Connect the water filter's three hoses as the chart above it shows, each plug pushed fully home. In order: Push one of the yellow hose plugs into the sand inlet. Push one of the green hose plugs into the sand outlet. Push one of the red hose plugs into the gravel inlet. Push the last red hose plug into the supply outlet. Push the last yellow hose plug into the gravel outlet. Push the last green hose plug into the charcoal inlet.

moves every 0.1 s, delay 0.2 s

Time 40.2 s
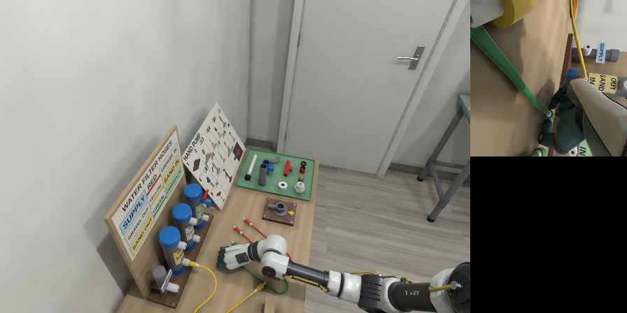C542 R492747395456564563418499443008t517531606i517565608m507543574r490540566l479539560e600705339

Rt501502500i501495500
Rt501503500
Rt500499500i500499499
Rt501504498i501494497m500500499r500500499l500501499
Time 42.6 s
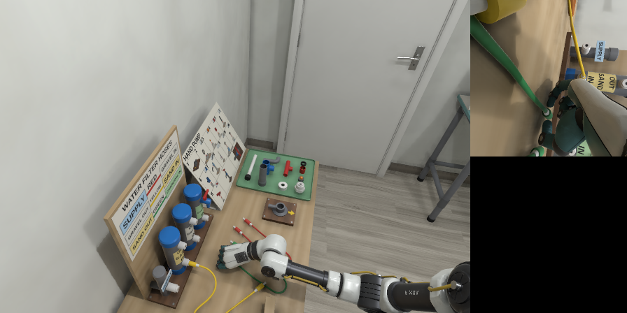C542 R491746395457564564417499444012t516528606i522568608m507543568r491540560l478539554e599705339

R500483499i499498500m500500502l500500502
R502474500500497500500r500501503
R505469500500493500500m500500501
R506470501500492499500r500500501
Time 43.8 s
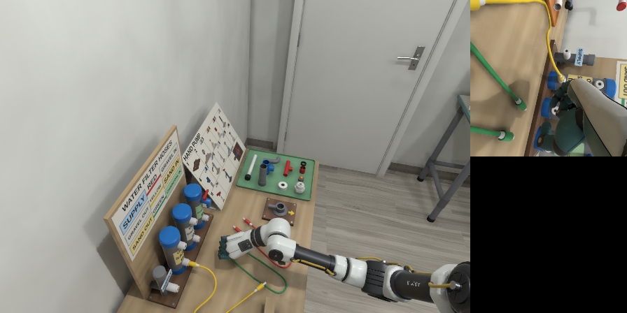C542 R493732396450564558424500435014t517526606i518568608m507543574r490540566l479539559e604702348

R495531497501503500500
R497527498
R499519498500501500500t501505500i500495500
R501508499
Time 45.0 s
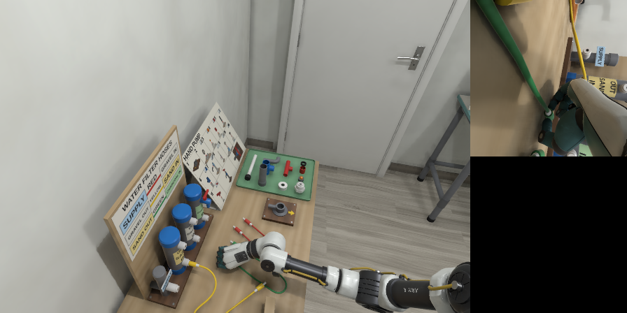C542 R490747395452564560421500438005t517532606i518561608m507543574r490540566l479539559e599704342

Rt502512494i503487492m500500497r500500497
Rt502513494i503486492m500500497l501500497
Rt501514494i503485492m500500497r500500497
Rt501513494m500500497r500500497l501501498
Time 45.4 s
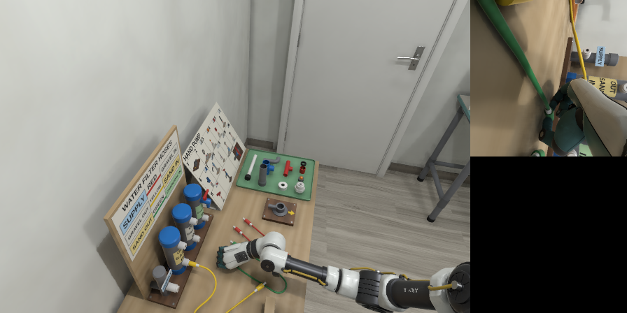C542 R490747395452564560421500438002t518534605i518560607m507543572r490541564l479539558e599704342

Rm500500497l500500498
Rm500500497r500500497l500500498
hold
Rm500500497r500501497l500501498
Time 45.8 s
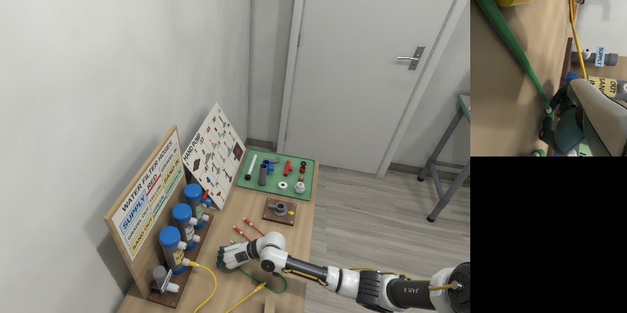C542 R490747395452564560421500438002t517534606i518560608m507543569r490540561l479540555e599704342

hold
R502500500
R502491500m500501498r500501499l500501499
R501479501500499500500
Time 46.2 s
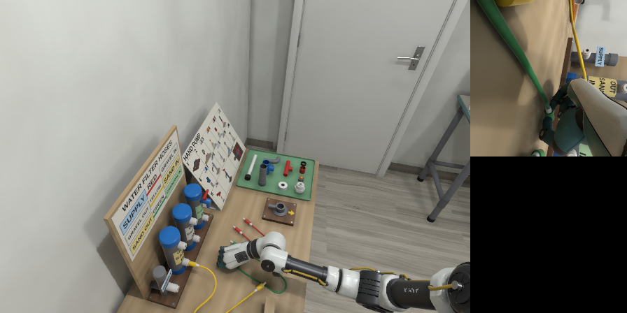C542 R490747395452564560421500438002t518534606i518560608m507543565r490541558l479540553e599704342

R498463503501494500500t501511494i503486492r499501499l500501499
R496454503501488500500t500506497i502491495m500501499r499501499l500501499
R492450500500484500500
R488450494499481500500t500508496i502490494r500501499
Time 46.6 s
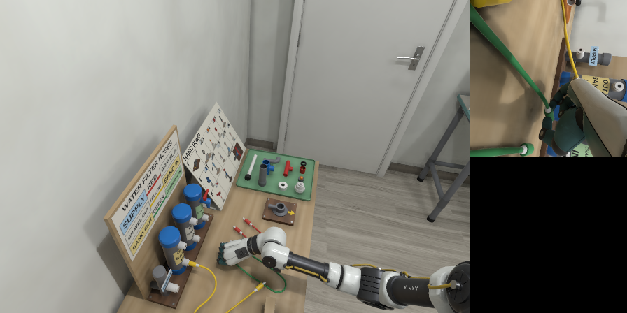C542 R490740396451564559423500436002t518534606i518559608m507544563r490542557l478541552e600703345

R485451487500479500500t501509495i502489493
R483454480500479500500t501511495i502488493
R481458472500479500500t501512494i502486492
R479465467499480500500t501514493i502485490
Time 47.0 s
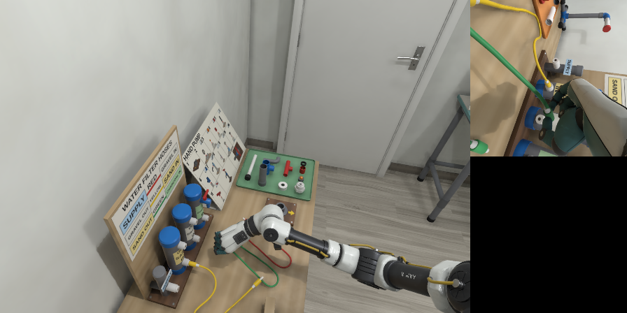C542 R485721394438564545441501419003t518534606i519559608m507545563r490543556l478542551e598696355

R478474465499483500500
R478484468500486500500t502515493i499485490
R480495480500491500500t502510496i500488493
R483502493t502506498i500492496
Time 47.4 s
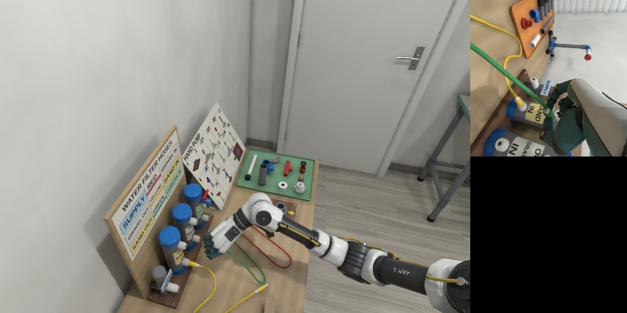C542 R477708381428564527465500406002t517534605i521558608m507545563r490543556l478542551e586692356

R490502500
Ri500492495
R501498499t501507497
hold
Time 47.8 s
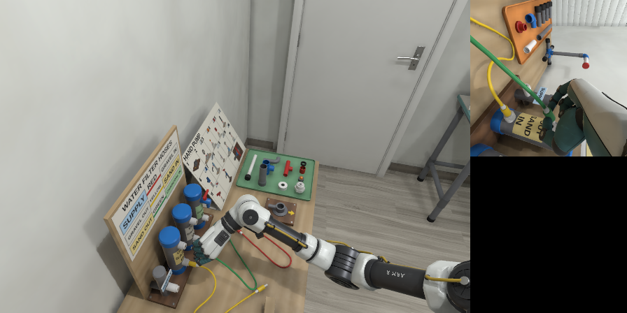C542 R470708376426564521473500404003t518534606i519558609m507545563r490543556l478542551e578690352

hold
R499498500499499495500
R497497501497499490500
R495496501496498486500i502491495
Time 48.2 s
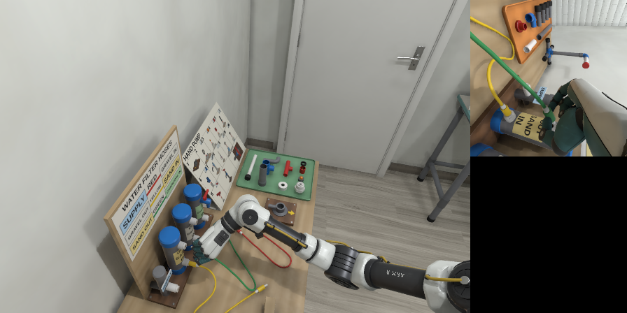C542 R470708376426564521473500404003t518534606i518558608m507545563r490543556l478542551e578690352

R494497500496498485500i501492495
R495497500497498487500i502491495
R497497500498499490500t500509496i502490494
R497497500499499494500t500508497i502491495
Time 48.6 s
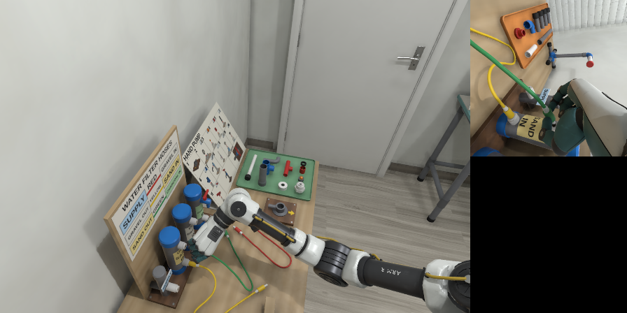C542 R468708377437576516475500403003t518534606i518558608m507545563r490543556l478542551e567683352

R496497500t500507497i501492495
R494498500
R494498500i502492495
R496498500
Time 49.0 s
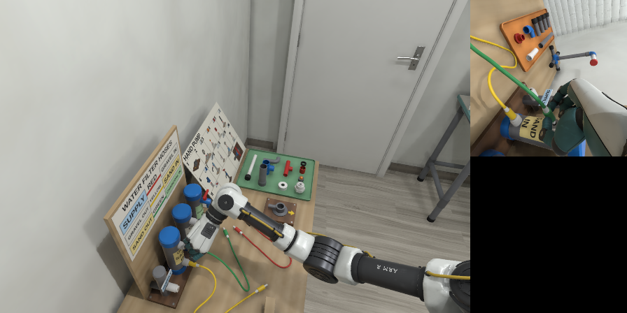C542 R466708377445582513477500403003t518534606i518558608m507545563r490543556l478542551e561677351

hold
Rt500509497i501491495
Rt501510496i502489494
Rt500512495i502488493
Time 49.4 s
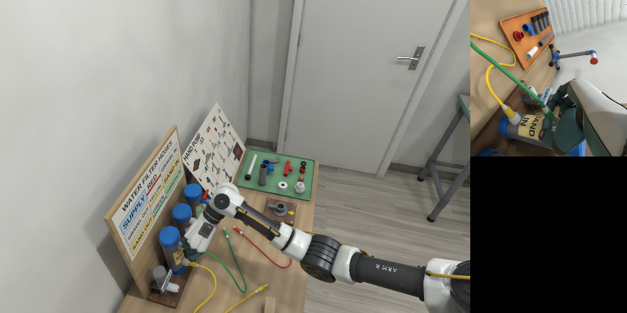C542 R465708378445582513477500403003t518534606i519558608m507545563r490543556l478542551e559675351

Rt501513494i503486492
Ri502487492
R499497499t502517491i504483489
R496497500t501519490i504482487
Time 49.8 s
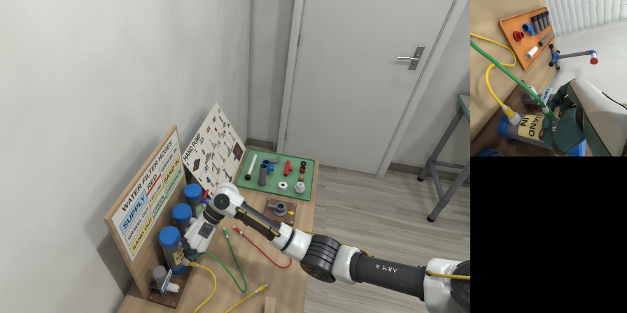C542 R465708377445582513477500403002t518534606i518558608m507545563r490543556l478542551e559675351

R495497501
R494497501
R494497501t501518490i504481487
R492496501
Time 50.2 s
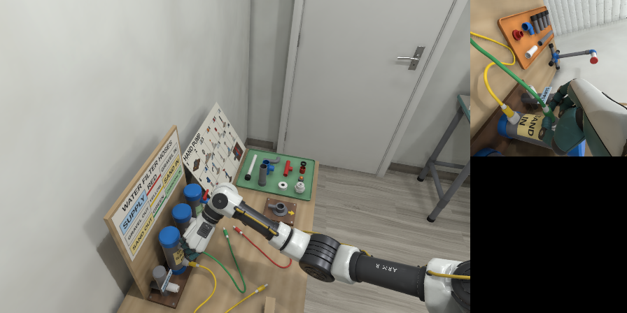C542 R464708378445582513477500403002t519534606i519558608m507545563r490543556l478542551e557674351

R491496502
R491496502
R493497501
hold
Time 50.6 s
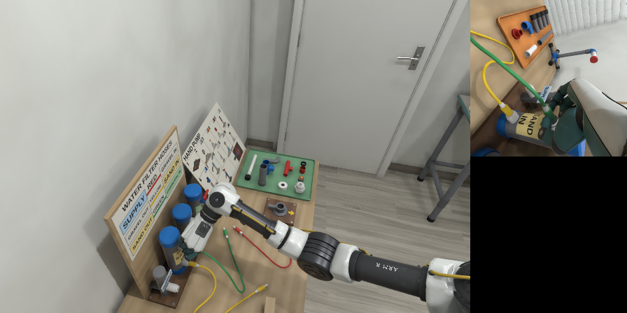C542 R462708378445583513477500403002t520534606i518558608m507545563r490543556l478542551e555671350

hold
R497497500
R500497499
R503498498
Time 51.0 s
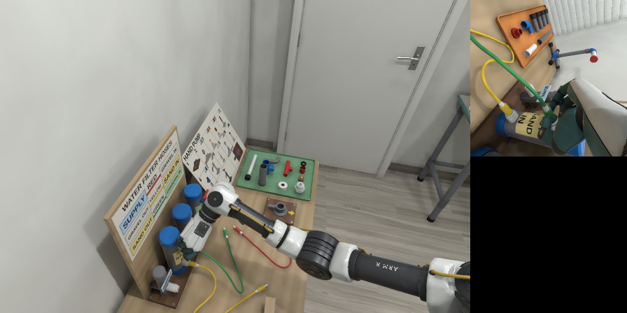C542 R462708378445583513477500403002t520535606i518558608m507545563r490543556l478542551e554670350

R504498498
R504498497t501519489i504482488
Rt500515492i503485491
Rt500511494i502488493m500500499r500501499
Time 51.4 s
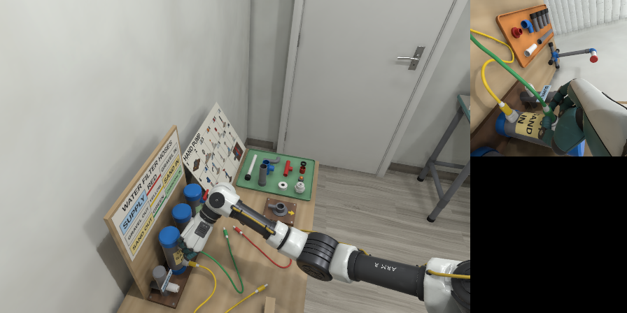C542 R462708378445582514477500403002t519534606i518558608m507545563r490543556l478542551e556672350

R503498498t501513493i503486492
Rt501515491i503485490
R502498498t502518489i504482488m500500501
R500498499t502519488i504482487
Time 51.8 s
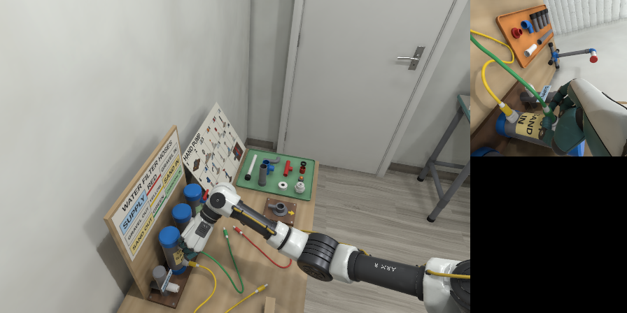C542 R462708378445582514477500403002t519534606i518558609m507545562r490543555l478542551e556673350

R499499499t500510495i501490494m500500501
Rt499500500i499500500m500500499
Rt500497500i500502500
Rt500496501i500504500
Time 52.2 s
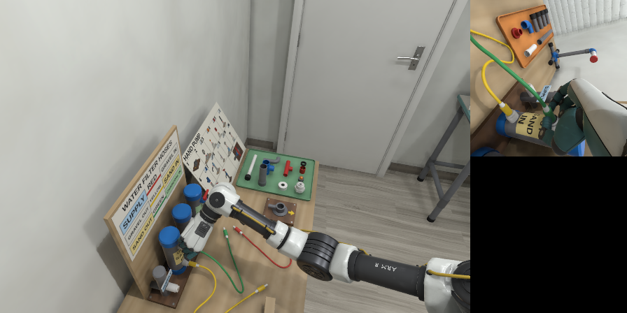C542 R462708378445582513477500403002t519534606i518558608m507545563r490543555l478542551e556672350

Rt499492501i499509499m500499503r500499502l500499501
Rt499491502i499509499m500498507r500498506l501497503
Rt499496500i499505500m500499508r500498504l500499504
Ri500501500m500499507r500498506l500500505
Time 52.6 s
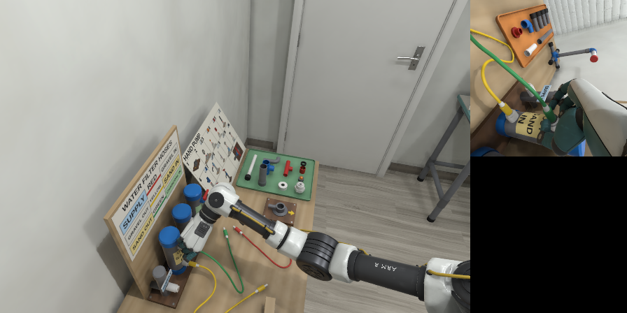C542 R462708378445582513477500403012t518528607i518565608m507544563r490543556l478541551e556672350

R505493498m499500505r500499505l501499504
R509486497t500501499m499500504l501499504
R518479494r500500502l501499503
R528474491r500500502
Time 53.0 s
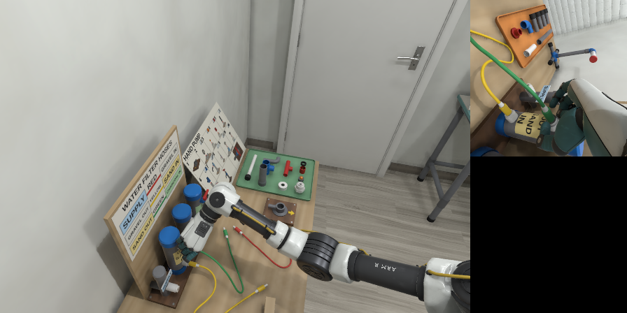C542 R463707378445582514477500403015t517525607i517568608m506543572r490540564l478540557e556672350

R536474488
R540476487
R536482488
R527487490
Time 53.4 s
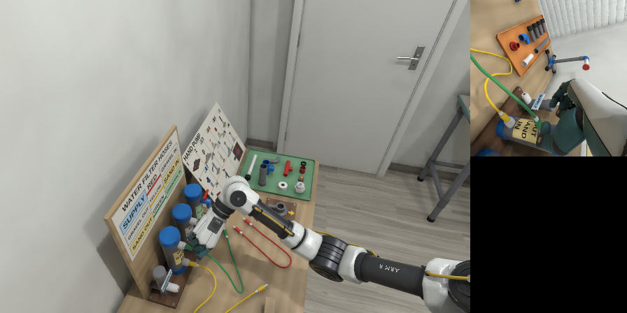C542 R474697375445582514476501403014t518526606i517568608m506543574r490540566l479539559e566680354

R517491493
hold
hold
hold
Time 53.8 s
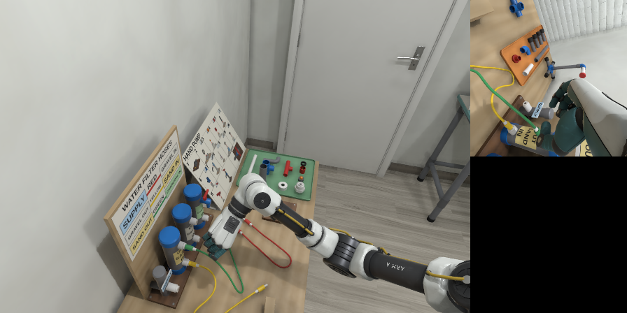C542 R484693372445582514476501403014t518526606i517568608m506543574r490540566l479539559e577685358

hold
B500499501
B501492509
B502481522
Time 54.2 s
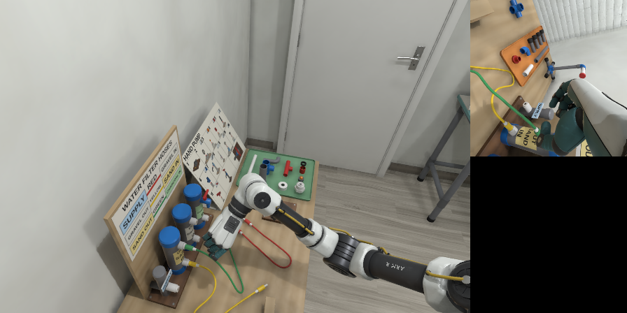C542 R484693372445582514477500403014t518526606i517568608m506543574r490540566l479539560e578685358

B503473532
B503472532
B502481522
hold
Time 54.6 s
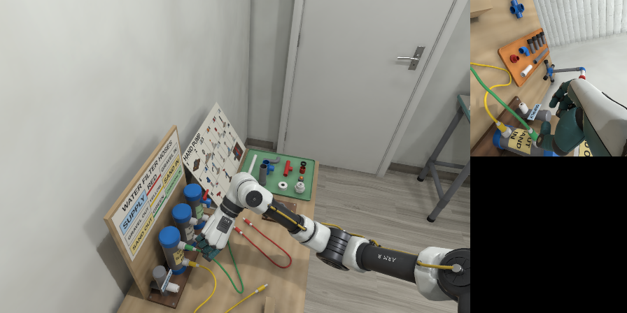C542 R478693371444582510484500401014t518526606i517568608m506543574r490540566l479539560e573685364

hold
hold
hold
hold
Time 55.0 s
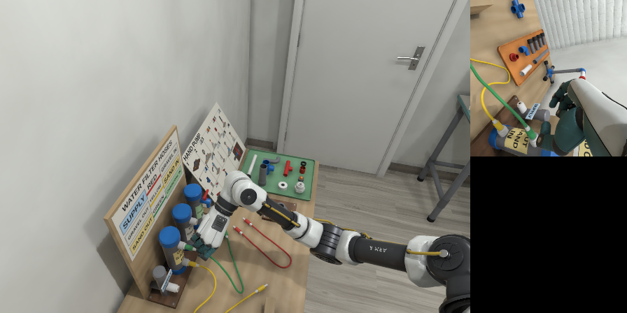C542 R475693370444582508486501401014t518526606i517568608m506543574r490540566l479539560e570685367

hold
hold
hold
hold
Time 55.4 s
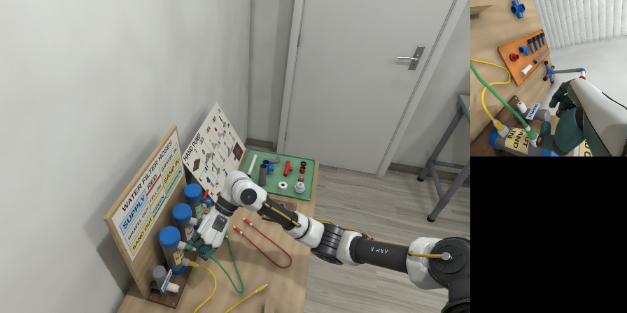C542 R476693372444582508486500401014t518526606i517568608m506543574r490540566l479539560e570685367

R506505507500503501500
R512514519501507503500
R520525532501512505500
R525532539502515507500
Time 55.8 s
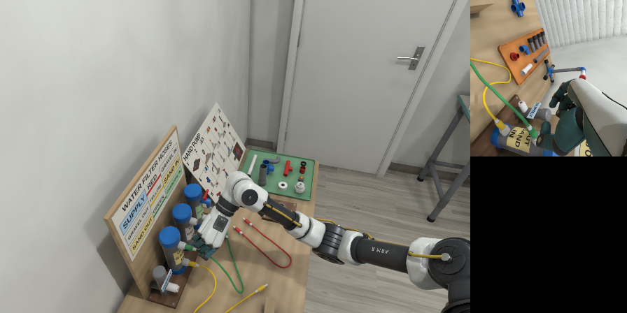C542 R477695373443582510483500401014t518526606i517568608m506543574r490540566l479539560e571685368

R528537545503518508500
R529539547503519508500
R530541549504520508500
R529540548504519508500
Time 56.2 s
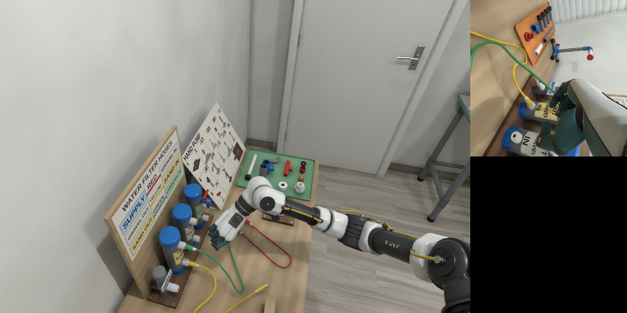C542 R486708391440576525462501407014t518526606i517568608m506543574r490540566l479539560e593687377

R528538546505518507500
R524533541505516506500
R519526532504513505500
R513518522503510503500
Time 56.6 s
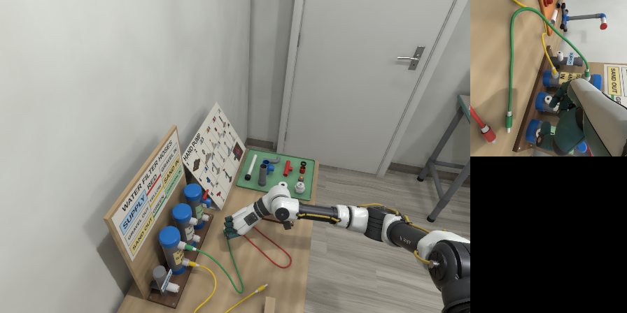C542 R498725411442568544440500420014t518526606i517568608m506543574r490540566l479539560e612683383

R507508510
R503502503
hold
hold
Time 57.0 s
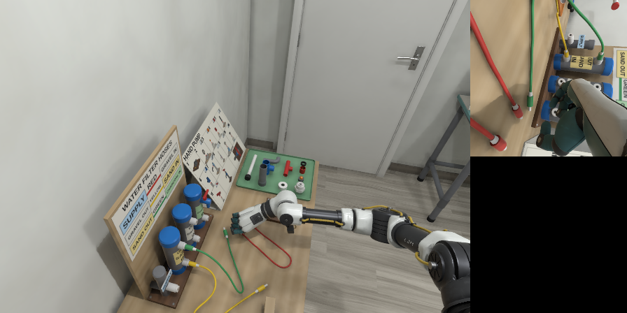C542 R502731420445565552431500428014t518526606i517568608m506543574r490540566l479539560e616684382

hold
hold
R499498498
hold
R499498498
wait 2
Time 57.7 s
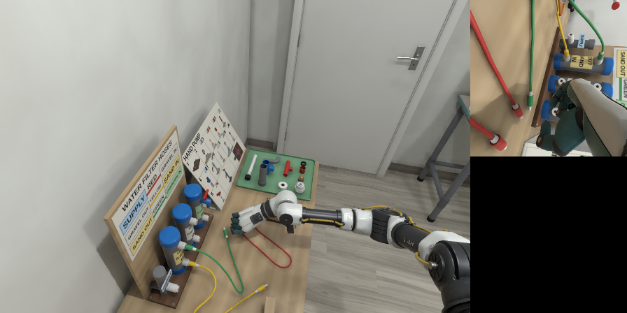C542 R502731420445565553431500428014t518526606i517568608m506543574r490540566l479539560e616684382

hold
R500505500501505501500
R500512501501510501500
R499520501500515500500
R499523502500518500500
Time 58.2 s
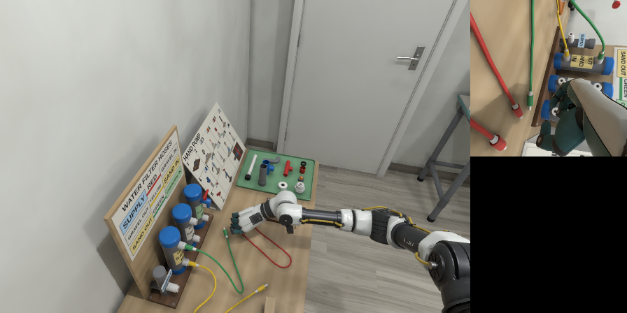C542 R502732420446564554429500429014t518526606i517568608m506543574r490540566l479539560e616686381

R499525502501518500500
R499523501501514501500
R499518500501508501500
R500513499501504500500t500505500i500495500
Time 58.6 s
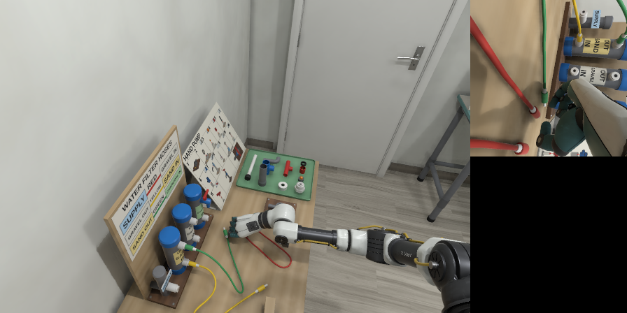C542 R502742422459564565415500447014t518526606i517568608m506543574r490540566l479539560e612696369

R501507499
Ri500495500
Ri501495500
Ri501494499
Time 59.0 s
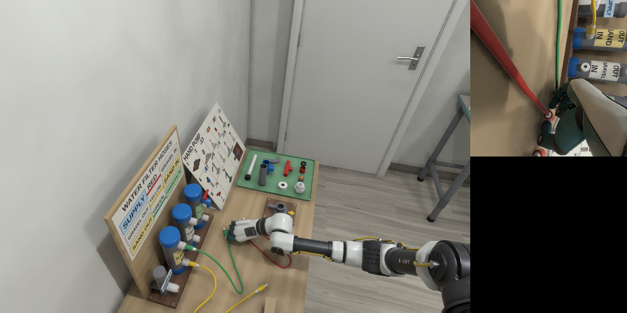C542 R502747422464563568411500453010t517529606i517566608m506543574r490540566l479539560e608700364

Rt501502500
Ri501494499
Rt501503500
Rt500499500i500499500
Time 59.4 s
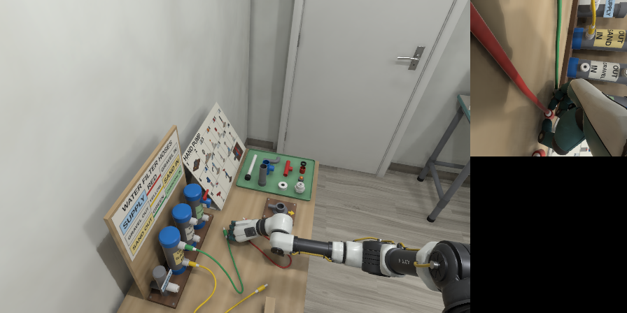C542 R501747422464563568411499454006t517531606i518563608m506543574r490540566l479539560e608700364

Rt501504498i501495497m500500499r500500499l500500499
Rt501510495i502489494m500500497r500500497l500500497
Rt502514493i503486492l501500497
Rm500500497r500500497
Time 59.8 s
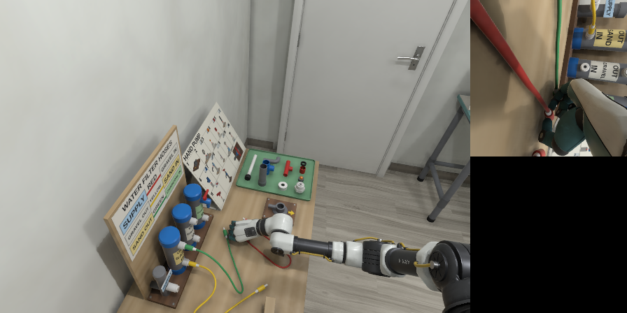C542 R502747422464563568411500454005t517532606i518561608m506543574r490540566l479539559e608700364

Rt502513494i503485492m500500497r500500497l501501498
Rm501500497l500500498
Rm501500497r500500497l500500498
Rm500500497r500500497l500500498
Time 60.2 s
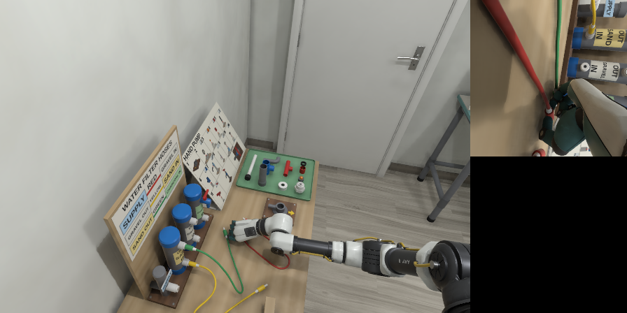C542 R502747422464563568411499454002t518535605i519561607m506543570r490540562l479539556e608700364

hold
Rm500500497r500501498l500501498
R501497499
R501487499500499499500
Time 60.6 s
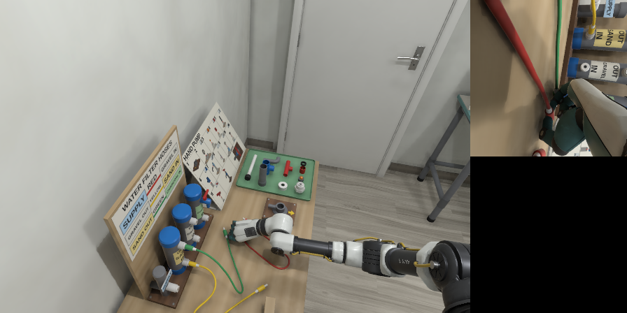C542 R502747422464563568411500454002t518535605i518560608m506543566r490540559l479540553e608700364

R497478494500494500500m500501499r499501498l500501499
R490474485500485500500t500509496i502489494
R484475477500478500500t499504498i501493497m500501499l500501499
R480476473500474500500t499506497i502491496m500501499r500502499
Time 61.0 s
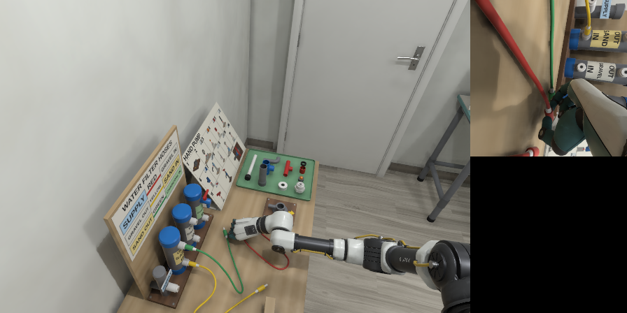C542 R501743422462564567413500451002t519534606i518560608m507544564r490541557l479541552e610699366

R478477471500472500500t499508496i502490494
R478477470500470500500t500510495i502489493
R479478472499472500500t500511494i502488492
R480479474499474500500t501513493i503486491
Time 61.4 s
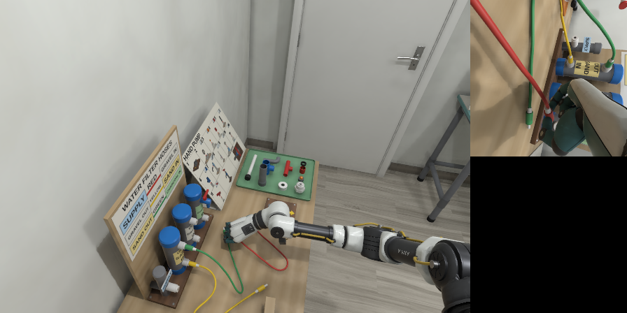C542 R493735411443564552434501425003t518534606i519559608m507545562r490543556l478542551e608693373

R483481478499478500500
R487485483499483500500
R493490489499489500500t501513493
Rt501509496i501489494
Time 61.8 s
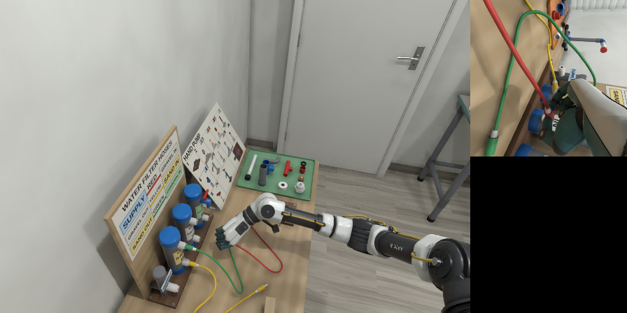C542 R485727400428564528464501407003t518534606i519559608m507545562r490543556l478542551e598689376

Rt500504498i500493496
hold
R500498499
R500498499t500505498
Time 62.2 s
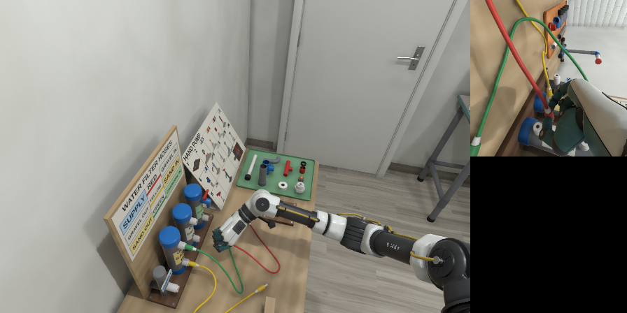C542 R483725397426564521473500404003t518534606i519559608m507545562r490543556l478542551e594688376

hold
hold
R495505501500500497500
R489512503499500494500
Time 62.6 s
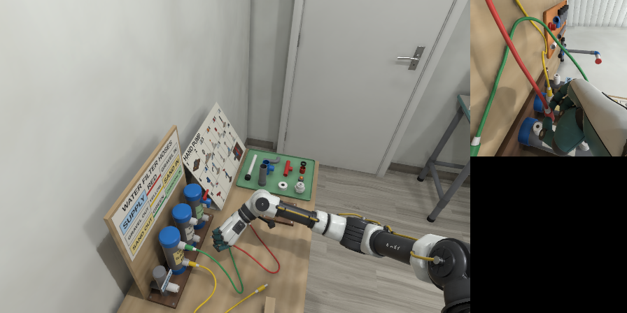C542 R483725397426564521473500404003t518534606i518559608m507545562r490543556l478542551e594688376

R483518504498500492500
R482518505498500492500i501493495
R484512504499500495500t501507497i502491495
R488504502500500497500t500509496i502490494
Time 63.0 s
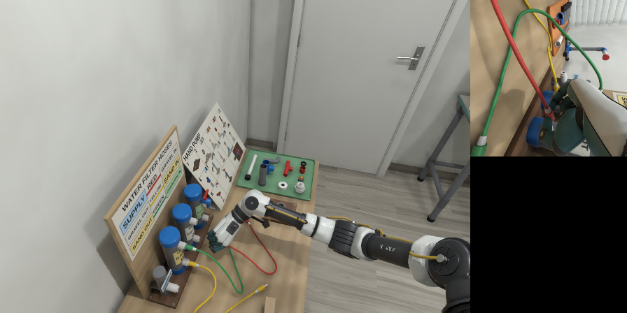C542 R478731399431570519473500404003t518534606i518559608m507545562r490543556l478542551e585688373

R492499501t501511495i503488493
R494497500t500506497i501492495
R494497501t500505498i501493496
R494498501
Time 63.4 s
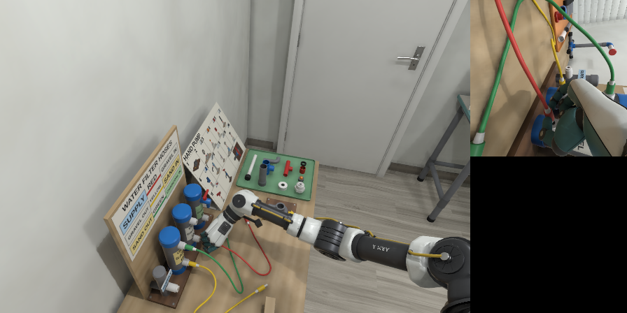C542 R473734400434573519473500404003t518534606i520559608m507545562r490543556l478542551e573684370

hold
Rt500506497i501492495
R500497499t500508497i501491495
Rt500510496i501489494
